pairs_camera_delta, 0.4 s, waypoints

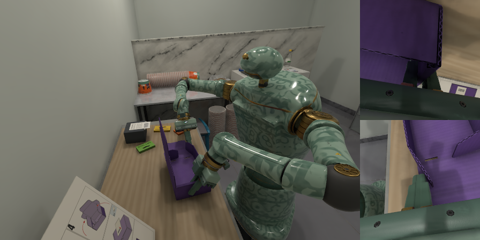R 47 118 868, 20 94 -28, -97 16 -17, 0. L 41 254 631, -51 81 28, 24 45 -86, 9. Base. Camera 567, -6 -88 -47

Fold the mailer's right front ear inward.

R: position x=-25 y=+22 z=-41 rotation rx=-0.1 ry=-0.9 rz=-0.2 | L: position x=+0 y=+2 z=+0 rotation rx=-0.2 ry=+0.7 rz=-0.1 grip=-9 | base forward=+0 left=+0 turn_left=+0.0
